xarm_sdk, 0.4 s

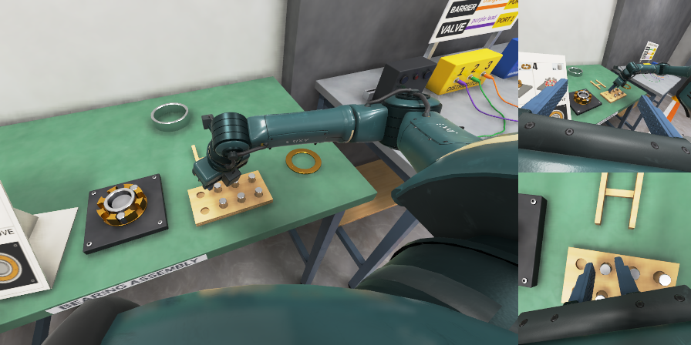R 478 -153 47, 40 7 -92, 18 -98 0, 32. L 289 317 309, 56 -83 -7, -83 -56 3, 110. Base. Head -31 48. Camera 97 -41 497, 57 -35 -74, -52 -85 0
right.set_servo_cartesian([478.3, -153.4, 46.5, -179.9, -23.8, 10.4])
right.set_gripper_position(245)
left.set_servo_cartesian([288.5, 316.9, 309.2, 156.7, -85.7, -32.5])
left.set_gripper_position(850)
base.move(0.0, 0.0, 0.0)
head.move(-31.5, 47.6)

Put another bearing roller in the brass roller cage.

right.set_servo_cartesian([477.7, -153.3, 39.3, -180.2, -24.0, 10.8])
left.set_servo_cartesian([288.4, 316.8, 309.2, 156.7, -85.6, -32.5])
base.move(0.1, 0.0, 0.0)
head.move(-31.4, 47.5)
